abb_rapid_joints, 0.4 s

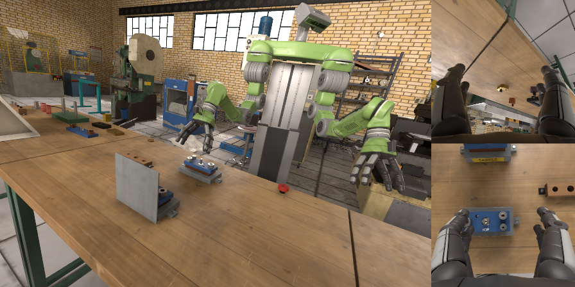R joints 19 -20 68 73 146 111 -129, 554 -353 116, 49 -13 -86, -26 -96 0, 120, tips 18 -68 149, 18 68 149, -18 68 149, -18 -66 149. L joints 10 -15 71 65 37 -114 -37, 589 290 130, 46 9 -88, -41 90 -13, 126, tips 18 75 147, 18 -75 147, -18 -74 147, -18 74 146. Torso joints 725. Base. Camera 1269 -90 375, -93 -22 -30, -27 95 13
T_ROB_R: MoveAbsJ [19.2,-20.1,67.9,73.3,146.1,110.6,-129.2], vmax, fine, tool0;
T_ROB_R: g_MoveTo 120.2;
T_ROB_R: Set_thumb [18.3,-68.0,148.9];
T_ROB_R: Set_index [18.4,68.2,148.8];
T_ROB_R: Set_middle [-18.4,67.6,148.7];
T_ROB_R: Set_ring [-18.4,-66.0,149.2];
T_ROB_L: MoveAbsJ [10.4,-14.7,71.3,64.6,37.4,-113.7,-36.6], vmax, fine, tool0;
T_ROB_L: g_MoveTo 126.1;
T_ROB_L: Set_thumb [18.4,74.6,147.0];
T_ROB_L: Set_index [18.4,-74.5,146.9];
T_ROB_L: Set_middle [-18.4,-73.5,146.8];
T_ROB_L: Set_ring [-18.4,74.2,146.5];
Set_torso [725.5];
Set_base [0.0,0.0,0.0];

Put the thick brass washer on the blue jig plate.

T_ROB_R: MoveAbsJ [19.6,-19.7,68.2,72.7,146.1,111.3,-129.8], vmax, fine, tool0;
T_ROB_R: g_MoveTo 126.1;
T_ROB_R: Set_thumb [18.3,-68.7,146.1];
T_ROB_R: Set_index [18.4,71.4,146.4];
T_ROB_R: Set_middle [-18.4,71.0,146.2];
T_ROB_R: Set_ring [-18.4,-70.7,146.3];
T_ROB_L: Set_thumb [18.4,74.5,147.1];
T_ROB_L: Set_index [18.4,-74.4,147.0];
T_ROB_L: Set_middle [-18.4,-72.6,146.9];
Set_base [0.0,-0.2,0.0];
